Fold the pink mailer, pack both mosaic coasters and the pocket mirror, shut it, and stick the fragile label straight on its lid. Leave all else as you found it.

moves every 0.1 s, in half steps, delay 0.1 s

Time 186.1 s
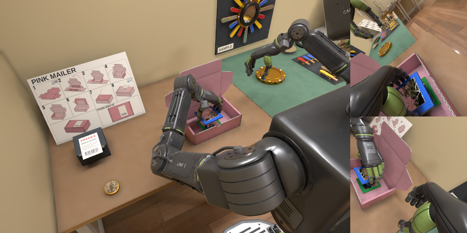C545 R574646458492599488416500554042t515518625i521575625m504575625r488576622l472578610e653634413 L523678433497600504412499452085t514503624i521403625m504403625r487406622l473407608e485645350

L504554504502500500500
L500540498
L500522496
hold
L500500498
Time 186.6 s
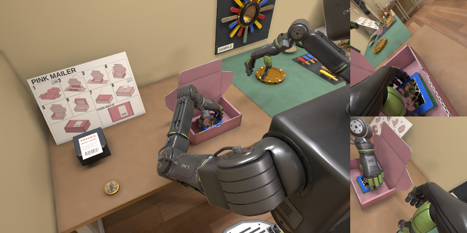C545 R574646457492599488416500554042t515518625i521575625m504575625r488576622l472578610e653634413 L524690434497600505412500452085t514503624i521403626m505402625r487406621l473407608e489649350

Lt501478501i499513501m500507500r501503500
hold
L498500496t501489501i500507501m500504500r500501500
L498502496t499500500i500499500m500499500r499500500
Lt500502500i500498500m500498500r500497500l500498499
Lt500504500i500498501m500496500r500496500l500496499
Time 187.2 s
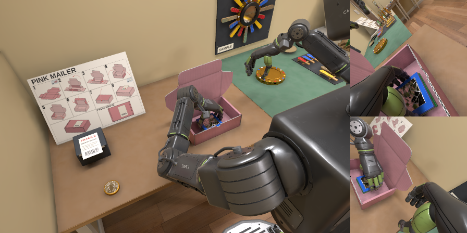C545 R574646458492599488416500554042t515518625i521575625m504575625r488576622l472578610e653634413 L524690434497600505412500452086t514504624i522403625m505402625r487406621l473407608e489649349

L500488498t500507499i500494499m500493500r500489500l500491496
L500466498t501506499m500495500r500489500l500490495
L498438498t501503500r500493500
L498418496m499500500r500499500l499497499
L487418491500498500500
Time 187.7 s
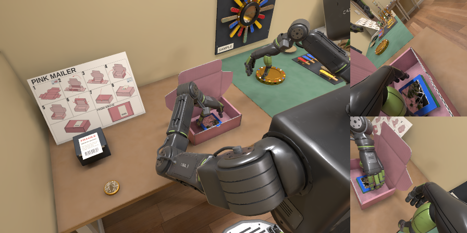C545 R574646458492599488416500554042t515518625i521575625m504575625r488576622l472578610e653634413 L524684434497600505412500452096t514511623i521400626m505395625r487394621l473397603e488647350

L472434482500494500500i500496499
L447458467500490498500
L419478451500484498500
L398492439500480500500
L388498434500478500500
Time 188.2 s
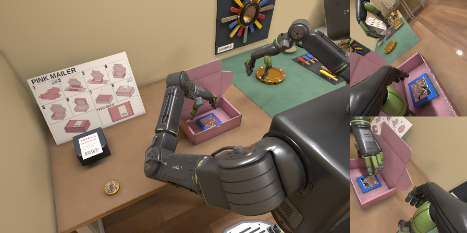C545 R574646458492599488416500554042t515518625i521575625m504575625r488576622l472578610e653634413 L513669428497600505416501445096t515510624i521396625m504395625r487395621l472398604e479644345

L387500432498478500500
L389500430498478500500
L393502425500480500500
L397506421500482500500
L400508415498484500500
